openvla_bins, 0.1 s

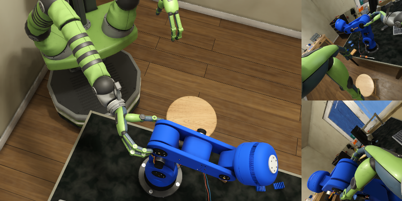R 11 118 1085, 93 38 -1, -34 81 -48, 102, tips 15 -21 143, 23 96 144, 6 95 144. L 58 -287 1252, -4 49 87, -45 -78 43, 118, tips 15 27 141, 23 -110 144, 6 -110 144. Camera 1389, 4 -50 -87

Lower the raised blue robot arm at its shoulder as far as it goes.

128 128 128 128 128 128 211 128 128 128 128 130 128 128 126 128 128 128 128 128 128 128 255 128 128 128 128 128 128 128 128 128
